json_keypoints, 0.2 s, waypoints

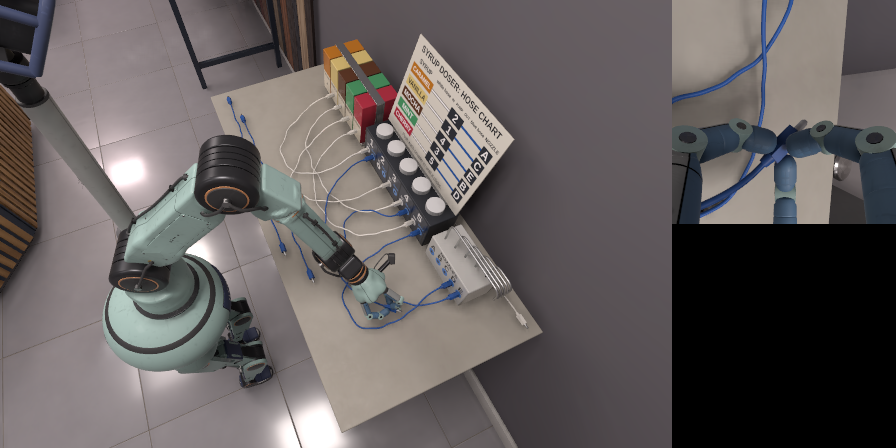R 502 -274 91, 42 -53 -73, -38 -84 39, 12, tips 0 -15 133, 10 5 130, -13 9 133. Base. Camera 247 -498 1086, 19 45 -87, 92 -40 -1
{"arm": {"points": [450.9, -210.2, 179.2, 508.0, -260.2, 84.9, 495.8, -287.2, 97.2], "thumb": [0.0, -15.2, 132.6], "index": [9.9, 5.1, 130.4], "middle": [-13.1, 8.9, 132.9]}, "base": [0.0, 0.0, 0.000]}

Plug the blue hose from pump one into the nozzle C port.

{"arm": {"points": [464.2, -206.6, 180.1, 522.9, -258.5, 88.7, 518.1, -275.8, 97.6], "thumb": [0.0, -12.8, 130.6], "index": [9.4, 5.8, 130.3], "middle": [-10.1, 5.8, 130.9]}, "base": [0.1, 0.0, 0.000]}
